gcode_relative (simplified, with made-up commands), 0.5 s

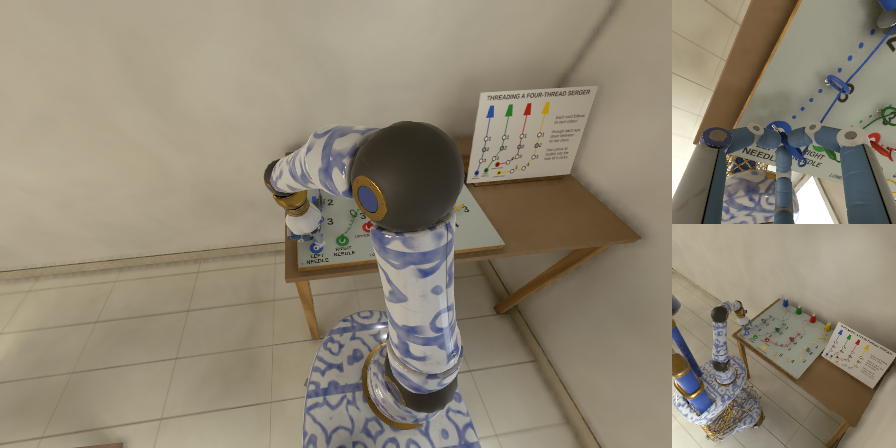R 424 161 812, 7 -18 -98, 4 -98 19, 10, tips 0 -12 132, 12 6 132, -11 6 132. Base. Head -6 51. Camera 15 143 1385, 62 -7 -78, -11 -99 0

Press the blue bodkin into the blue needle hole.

G91 G1 X-14.0 Y-11.6 Z-8.4 A-7.6 B2.7 C4.7 S6.5
